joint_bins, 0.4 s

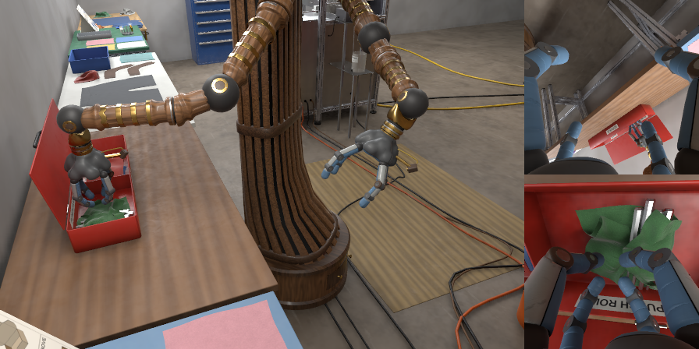R joints 93 51 64 61 -51 -87 -57, -325 -839 920, -10 8 -99, 4 -100 -9, 37, tips 0 -29 179, 29 0 179, 0 28 179, -29 0 179. L joints -49 60 -34 27 65 -75 -169, 407 -547 990, -44 -39 -81, 69 -72 -2, 160, tips 0 89 179, 90 0 179, 0 -90 179, -90 0 179. Torso joints 529. Base. Camera 643 -1505 1599, -41 76 -51, 89 46 -3

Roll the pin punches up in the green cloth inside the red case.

129 127 137 139 144 123 112 60 128 125 128 131 128 128 128 130 128 125 128 128 128 128 128 128 128 128 128 208 128 128 128 128 128 128 128 128 128 128 128 128 128 128 128 128
